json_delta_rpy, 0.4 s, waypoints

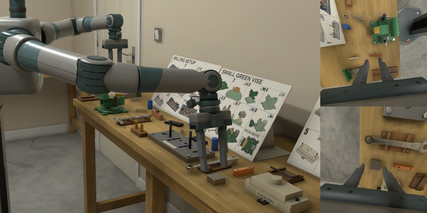R 708 -606 56, 7 -24 -97, 95 31 -1, 64. L 464 380 186, 0 -1 -100, -94 -33 0, 33. Base. Camera 343 -1667 535, 17 95 -26, 98 -17 2

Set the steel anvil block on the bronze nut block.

{"right": {"position": {"x": 2.5, "y": -0.9, "z": -1.8}, "rotation": {"roll": -0.4, "pitch": -0.6, "yaw": -0.6}}, "left": {"position": {"x": -1.4, "y": 0.1, "z": 1.2}, "rotation": {"roll": 0.1, "pitch": 0.0, "yaw": 0.5}}, "base": {"forward": 0.1, "left": 0.3, "turn_left": 0.0}}
